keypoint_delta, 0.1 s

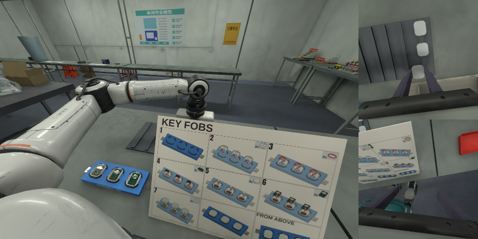R 292 189 2, 0 100 0, 85 0 -53, 128. L 57 383 359, 0 100 0, 98 0 -22, 42. Base. Camera 1261, 0 57 82, 100 0 0

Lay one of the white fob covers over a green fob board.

R500500500 L443495504496500501504500499
